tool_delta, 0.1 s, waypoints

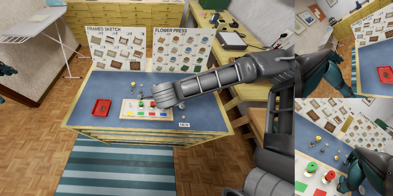R 54 456 282, 0 100 1, 16 0 99, 22, tips 17 21 107, 17 72 108, 6 44 74, -10 40 66. L -412 219 185, 0 100 0, 41 0 -91, 96, tips 15 12 123, 21 -106 124, 4 -106 125, -13 -107 122. Base. Head -24 58. Camera 1431, 0 85 53, 100 0 0

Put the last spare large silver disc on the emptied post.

R429513515500499517499t500500500i500500500m500500500r500500500 L500500500 B500500500 E502500
